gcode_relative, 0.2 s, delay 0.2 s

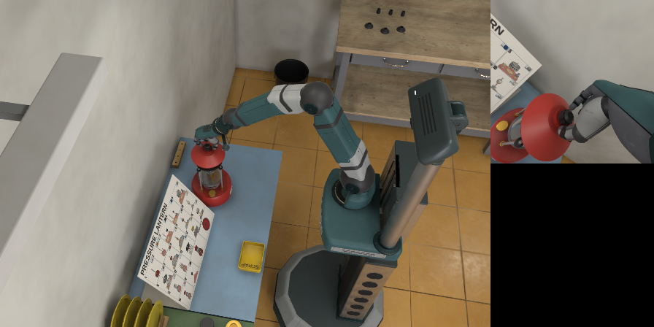R 610 -153 324, -1 -13 -99, 99 -11 0, 24, tips 15 20 124, 15 74 126, 6 44 74. Base. Camera 280 920 1763, 10 -57 -81, -99 -16 0

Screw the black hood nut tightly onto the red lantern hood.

G91 G1 X-0.5 Y0.8 Z-0.7 A-4.9 B-0.3 C6.3 S24.1
